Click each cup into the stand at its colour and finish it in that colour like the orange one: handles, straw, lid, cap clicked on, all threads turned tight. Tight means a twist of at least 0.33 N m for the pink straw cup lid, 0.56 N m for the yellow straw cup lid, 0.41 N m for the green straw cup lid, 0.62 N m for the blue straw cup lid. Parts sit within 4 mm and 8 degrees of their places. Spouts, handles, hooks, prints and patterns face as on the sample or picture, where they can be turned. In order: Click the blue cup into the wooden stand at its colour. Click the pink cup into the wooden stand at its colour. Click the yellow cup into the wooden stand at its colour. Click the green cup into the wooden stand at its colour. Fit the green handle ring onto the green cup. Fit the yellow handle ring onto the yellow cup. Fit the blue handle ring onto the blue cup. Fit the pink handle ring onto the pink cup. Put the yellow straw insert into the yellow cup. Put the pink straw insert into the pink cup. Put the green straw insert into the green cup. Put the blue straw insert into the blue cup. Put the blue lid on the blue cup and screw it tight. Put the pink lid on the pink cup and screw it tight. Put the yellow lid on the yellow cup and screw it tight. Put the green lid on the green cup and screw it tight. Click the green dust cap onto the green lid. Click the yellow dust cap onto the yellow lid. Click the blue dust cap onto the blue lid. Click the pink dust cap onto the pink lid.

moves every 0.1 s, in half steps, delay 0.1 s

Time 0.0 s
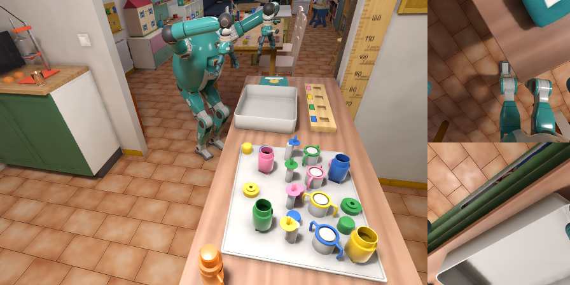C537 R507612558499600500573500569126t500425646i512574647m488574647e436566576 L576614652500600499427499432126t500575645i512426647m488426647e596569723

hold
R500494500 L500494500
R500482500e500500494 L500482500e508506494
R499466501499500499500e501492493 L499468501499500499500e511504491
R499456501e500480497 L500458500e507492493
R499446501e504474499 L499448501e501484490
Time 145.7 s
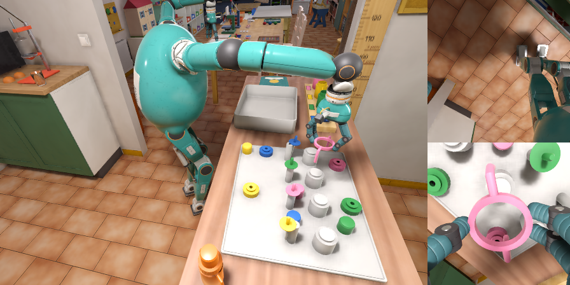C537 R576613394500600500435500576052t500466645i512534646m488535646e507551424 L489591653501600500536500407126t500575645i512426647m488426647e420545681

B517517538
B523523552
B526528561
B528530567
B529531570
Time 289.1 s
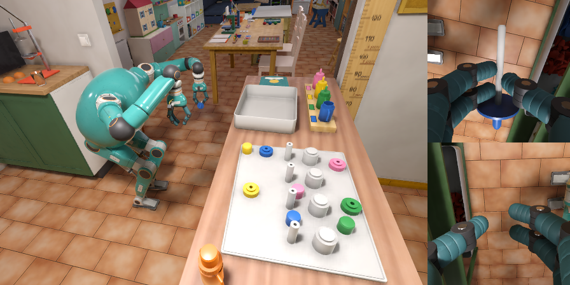C537 R448642482499600500402499521019t500481645i512517646m488518646e401617434 L465673590500600501600500491003t500511645i512491647m488491646e447630660

L505474485500504500500
L503488494500502500500
L501496499
hold
hold
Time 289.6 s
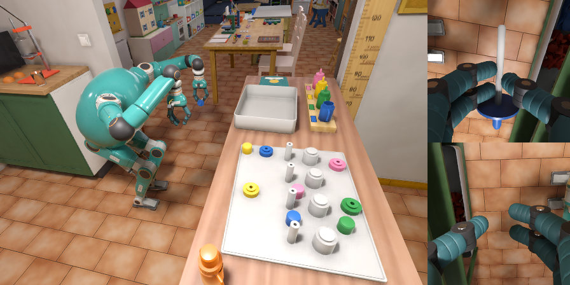C537 R448642482500600500402500521019t500481645i512517646m488518646e401617434 L466669588500600500599500488003t500511645i512491647m488491646e448628658

R500498500 L500498500
R500490500e499492501 L500490500e500498497
R500478500e499480501 L500480500e499490496
R499468501e496470501 L500470500e496478498
R499462501e494462503 L500462500500500497500e494470497
R500456500e496456504 L500454500e496464496
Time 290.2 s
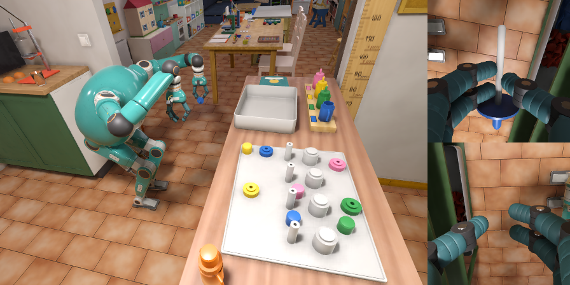C537 R448637482500600500402500521019t500481645i512517646m488518646e401613435 L466663588500600500599500489003t500511645i512491647m488491646e447625658

R500450500499500499500e497456506 L500450500e496462496
R500452500e498458504 L500452500e496462496
R500454500e497458503 L500454500e496460496
R500456500e494456503 L500456500e494458497
R500454500e494454503 L500454500e494456497
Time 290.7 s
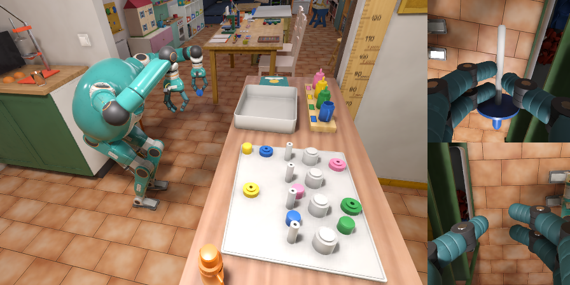C537 R448622482500600499402501521019t500481645i512517646m488518646e400598436 L466649588501600500599499488003t500511645i512491647m488491646e446612657

R500454500e494454503 L500454500e494454497
R500454500e494454503 L500454500e493454498
R500454500501500499500e494454503 L500454500e493454498
R500454500e494454503 L500454500e493452498
R500454500e496456504 L500454500e493452498
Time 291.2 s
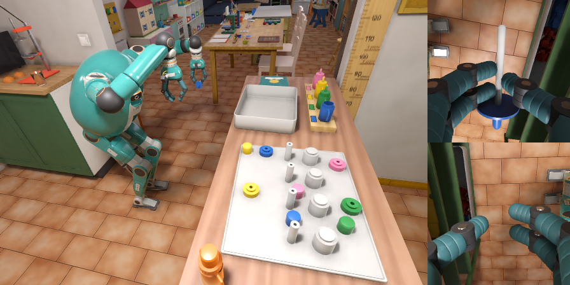C537 R448610482501600500402501521019t500481645i512517646m488518646e399588437 L466637588501600500599499489003t500511645i512491647m488491646e445602656

R500460500e496460504 L500462500e492458500
R499460501499500499500e493458504 L500462500500500497500e490458498
R499456501e491452505 L500456500e489452500
R499458499e491454505 L500456500e487452498
R499456499e490452507 L500456500e486450497
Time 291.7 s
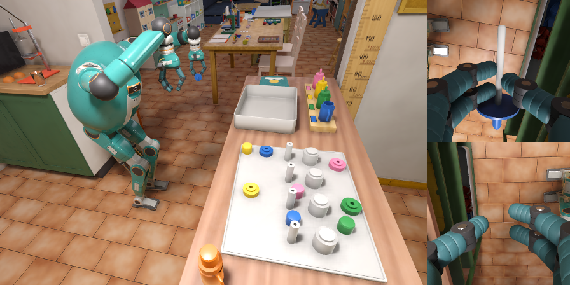C537 R448598482501600499402502521019t500481645i512517646m488518646e397576438 L466625588502600500599498488003t500511645i512491647m488491646e442589656

R500454500e487448507 L500456500e483446497
R500458500e487450510 L497460500e482448498
R500462500e486454511 L499462501e480452497
R500466500e484456512 L500464500e478454494
R500474500e483456514 L501474499e473454492
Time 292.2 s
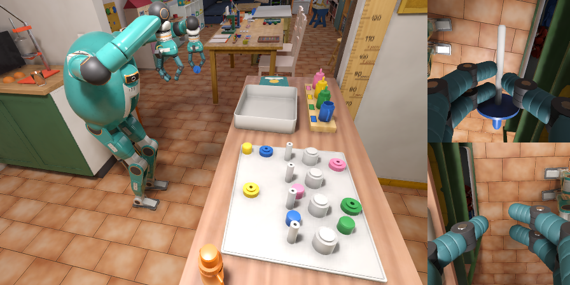C537 R448586482501600500402502521019t500481645i512517646m488518646e393560442 L465612588502600500599498488003t500511645i512491647m488491646e436573654

R503488500500500503500e484466515 L500488500500500503500e476464492
R504500499e494486511 L501500501e486486494
R504508499500500503500 L501508501500500503500
R503504500 L501504499
Li500505498m500504499
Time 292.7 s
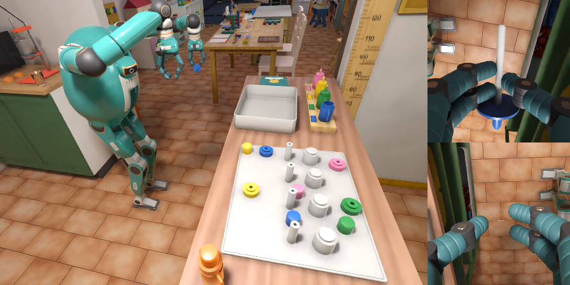C537 R448586482499600500402499521019t500481645i512517646m488518646e391556444 L466613588499600500599501489003t500511645i512491647m488491646e433569653

L500490500
hold
B501499501
B506497504
B515493510
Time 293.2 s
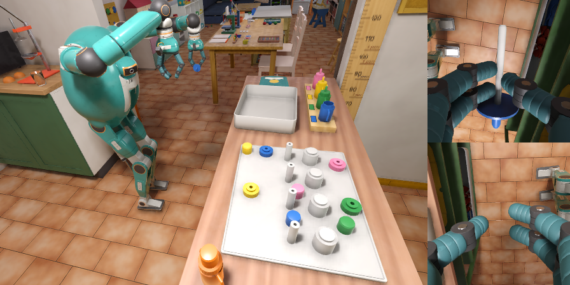C537 R449585482499600500402499521019t500481645i512517646m488518646e392556444 L466612588500600500599500489003t500511645i512491647m488490647e433569653

B524489516
B532486521
B539483526
B545480531
B551477535
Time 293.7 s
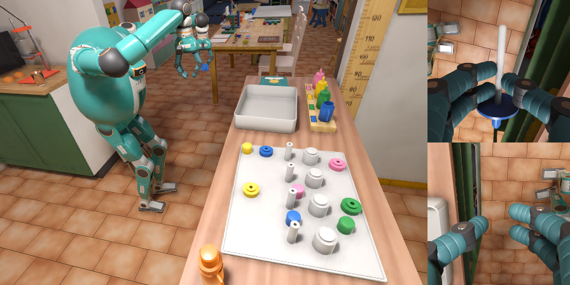C537 R473585481500600499401500512019t500481645i512517646m488518646e420556438 L481612588500600500600500498003t500511645i512491647m488490647e442569650

B556475538
B560474540
B562473541
B563473542
B562473542
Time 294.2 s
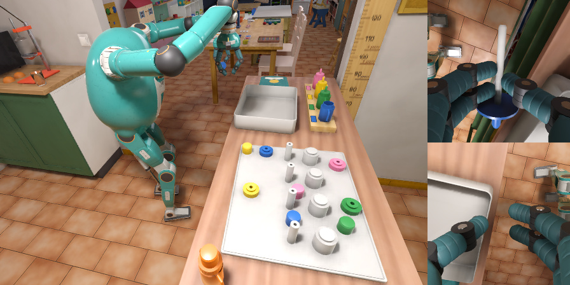C537 R511585483500600499400499498019t500481645i512517646m488518646e459556434 L504612591500600500599500511003t500511645i512491647m488490647e456569647

B560474541
B557475539
B553477536
B549478533
B543481529
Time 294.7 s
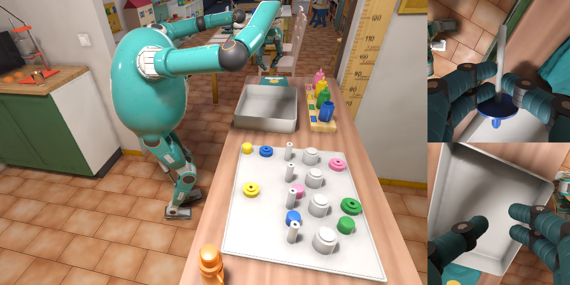C537 R554585493499600499402499482019t500481645i512517646m488518646e516556437 L530612598500600500596500527003t500511645i512491647m488490647e475569646

B536484524
B528487519
B519491514
B510495508
hold
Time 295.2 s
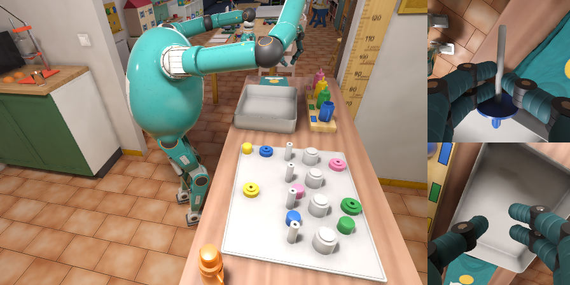C537 R571585499499600499403499476019t500481645i512517646m488518646e535556440 L541612602500600500594500533003t500511645i512491647m488490647e482569646

hold
hold
hold
hold
R499500511501490497500t500492500i500508500m500507500e498492501 L506502486495500497500
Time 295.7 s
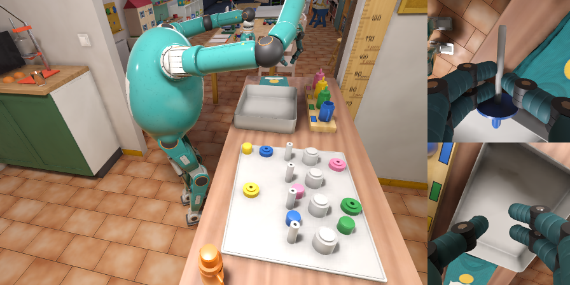C537 R571585499500600499403500476019t500481645i512517646m488518646e537556440 L540612602500600500594500533003t500511645i512491647m488490647e482569646

R496500520503478495500t500484500i500516500m500516500e496482499 L511502467488500495500
R494500527504468492500t500481500i500520500m500520500e493474498 L516504451479498494500
R494502529505462490500t500486500m500515500e492472494 L521510439472498490500
R496502528507458489500e491478492 L522510437469498489500
R494502527508456491500e496494493 L521508439467498489500
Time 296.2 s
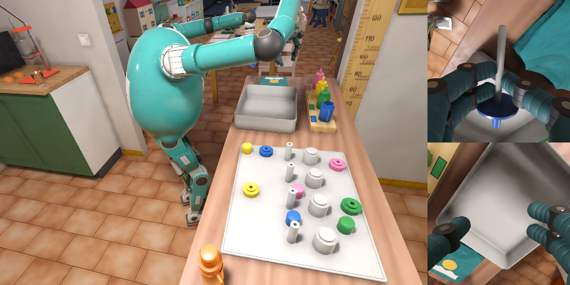C537 R570586506506600504415507448058t500462645i512537646m488537646e535550439 L545614588507598480594500534003t500511645i512491647m488490647e484575645

R494500527510452491500e498504494 L520504444467498487500
R496504528512450490500 L517510447467500487500
R498502528512450492500 L518508449467500487500
R498504526513450494500 L518508449467498487500
R496506526513450494500 L518508449467498487500
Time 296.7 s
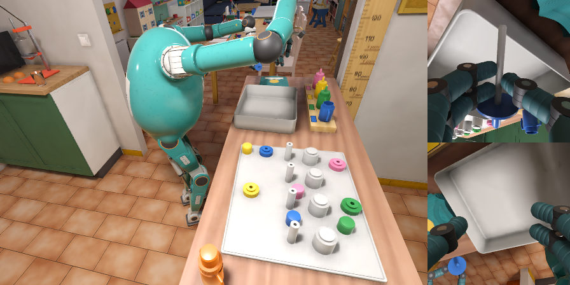C537 R569586514508598519448520417059t500461645i512538646m488538646e535553438 L550615573518586451594500535003t500511645i512491647m488490647e482585644

R495506525513450496500 L518508449469498487500
R496506526514450498500 L518510449469498487500
R498508526514450498500 L519510446467498487500
R498508528513452500500 L522510441467498487500
R498508526513454500500 L522510437469498487500
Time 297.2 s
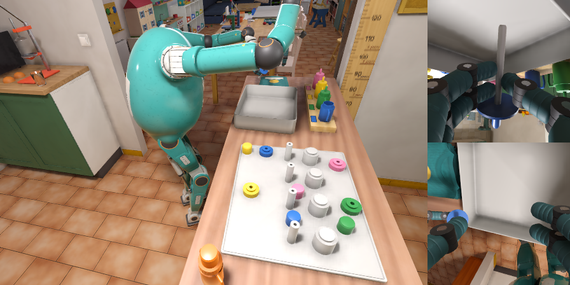C537 R568588522498594533491533406059t500461645i512538646m488538646e537558440 L556617558528564429593500537003t500511645i512491647m488490647e481599641

R496510526511458501500 L519510440471500488500
R498512526509464501500 L517508447476500491500m500505498
R496512526509470501500 L513506460484498495500
R496514526507480502500 L509504474491498497500
R495516525503490501500 L505502488
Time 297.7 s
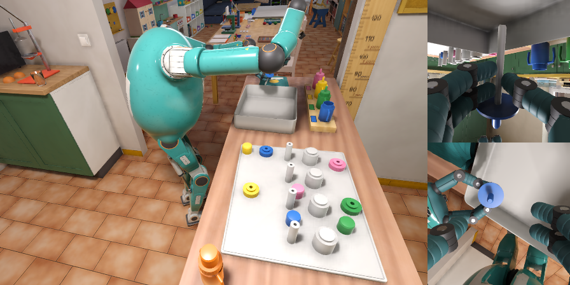C537 R566591529485591539520541411059t500461645i512538646m488538646e540563445 L560618545533547418593501537003t500511645i512491647m488491647e481609634

R494520523
R495522518
R495524516
R495522512
R496518508
